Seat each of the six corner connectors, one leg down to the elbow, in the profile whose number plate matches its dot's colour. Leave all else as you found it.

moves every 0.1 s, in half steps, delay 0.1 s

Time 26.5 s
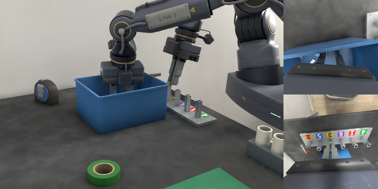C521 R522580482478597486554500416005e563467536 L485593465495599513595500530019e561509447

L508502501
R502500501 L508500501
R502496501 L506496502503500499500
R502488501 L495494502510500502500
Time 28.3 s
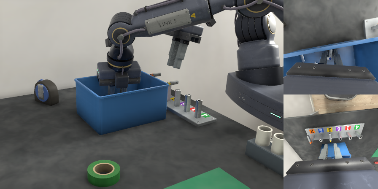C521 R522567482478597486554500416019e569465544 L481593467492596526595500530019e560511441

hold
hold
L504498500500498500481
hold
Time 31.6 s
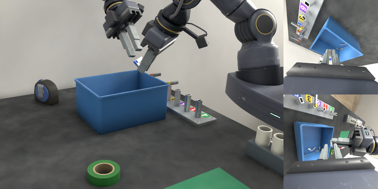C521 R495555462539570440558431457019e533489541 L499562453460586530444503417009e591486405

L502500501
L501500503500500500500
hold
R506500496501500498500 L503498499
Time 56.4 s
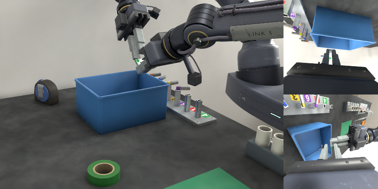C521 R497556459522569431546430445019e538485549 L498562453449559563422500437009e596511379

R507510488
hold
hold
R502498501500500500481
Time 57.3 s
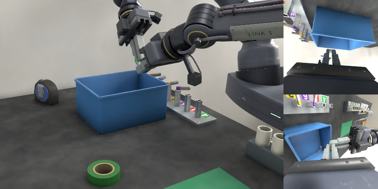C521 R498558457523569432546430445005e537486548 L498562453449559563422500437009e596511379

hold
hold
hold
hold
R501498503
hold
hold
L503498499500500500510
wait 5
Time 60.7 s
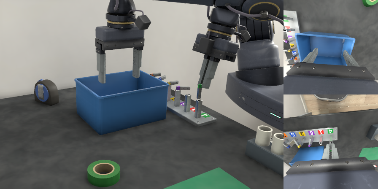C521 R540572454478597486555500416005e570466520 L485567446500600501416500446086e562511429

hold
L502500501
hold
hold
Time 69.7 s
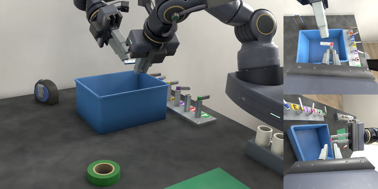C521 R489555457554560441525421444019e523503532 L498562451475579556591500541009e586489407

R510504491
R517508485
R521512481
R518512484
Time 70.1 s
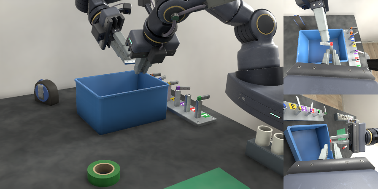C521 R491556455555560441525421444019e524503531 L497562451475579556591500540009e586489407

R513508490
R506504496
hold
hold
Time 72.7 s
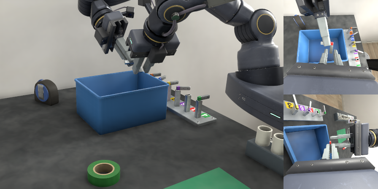C521 R493558454554560441526422443005e524502531 L498561450475579556591500540019e587488407

R531502509520496510500 L528462444
R544506508527496513500 L535456428
R556508506534494518500 L537454416
R559508505535494519500 L536460420
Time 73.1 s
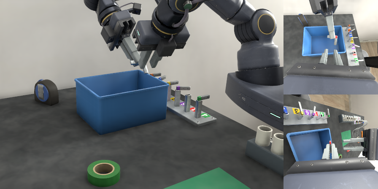C521 R500559456550573453533434433005e531492529 L504553437475579556591500541019e596485401

R559510505535492519500 L529470436
R558514507535492519500 L521478455
R558516507535494519500 L513486475
R558518507535494519500
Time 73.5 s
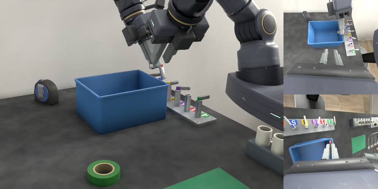C521 R511562457540588476545458421005e540483524 L509547425475579556591500541019e600484399

R558522507535494519500
R555522508535494519500
R551524508532494516500
R545526506527494513500
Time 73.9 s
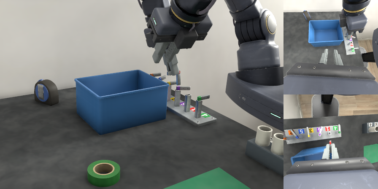C521 R523567458528596502552487416005e548478516 L509547424475579556591500540019e600484399

R533524505518496510500
R518518503508498506500
R507512503504500502500
hold
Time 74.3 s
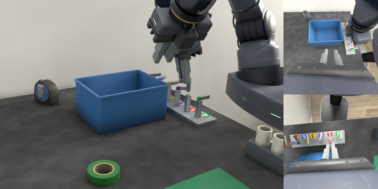C521 R529572459522597513555499416005e551478511 L509547424475579556591500540019e600484399

hold
hold
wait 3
L503498503
hold
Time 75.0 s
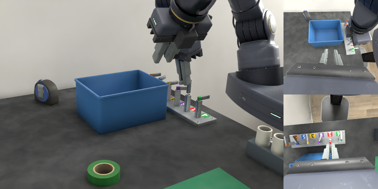C521 R529572459522597514554499416005e551478511 L509547424475579556591500540019e600484399

hold
hold
R503504503502498501500
R504506506
R502508505
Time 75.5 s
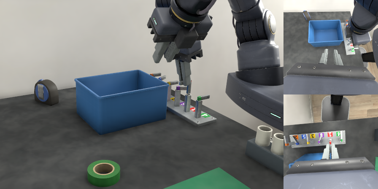C521 R529573459521597515555500417005e551478511 L509547424475579556591500540019e600483399

R501508503
R501508503
R501506503
hold
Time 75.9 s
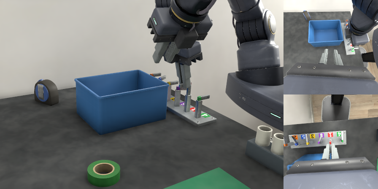C521 R529575460521597514555500417005e550479511 L509547424475579556591500540019e600483399

hold
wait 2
R502504501
R501512503
R501522503
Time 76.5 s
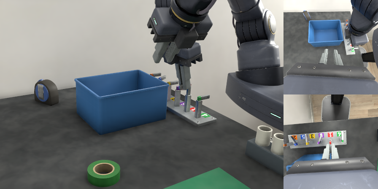C521 R529576460521597515555500417005e550479510 L509547424475579556591500540019e600483399

R501528503
R501524503
R501514503500500500514
R501506503
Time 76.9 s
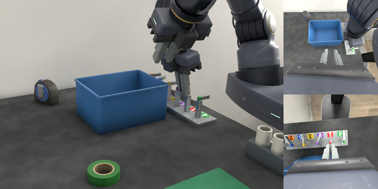C521 R529581460521597514555500417005e548481509 L509547424475579556591500540019e600483399

hold
hold
hold
R502500501
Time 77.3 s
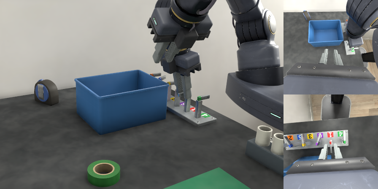C521 R529581460522597514555500417019e548481509 L509547424475579556591500540019e600483399

R502498501
R502492501
R502484501
R502474501
R502466501500500500540
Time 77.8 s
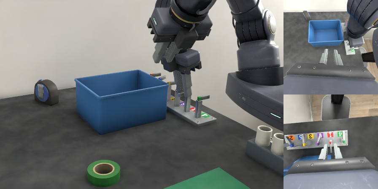C521 R529578460522597515555500417019e549480509 L509547424475579556591500540019e600483399

R501468503500500500540
R501478503500500500540
R502488501500500500540
R502496501500500500540
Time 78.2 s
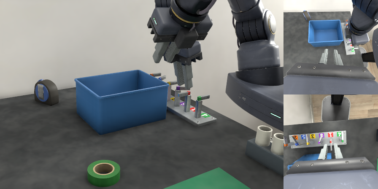C521 R529574460522597515555500417028e550479511 L509547424475579556591500540019e600483399

R502500501500500500534
hold
hold
hold
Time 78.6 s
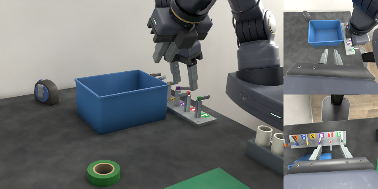C521 R529574460522597515555500417069e550479511 L509547424475579556591500540019e600483399

hold
hold
hold
hold
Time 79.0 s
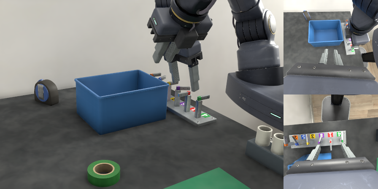C521 R529574460522597515555500417070e550479511 L509547424475579556591500540019e600483399

hold
hold
hold
hold
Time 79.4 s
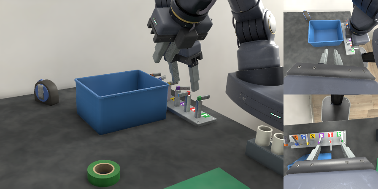C521 R529574460522597515555500417070e550479511 L509547424475579556591500540019e600483399

done
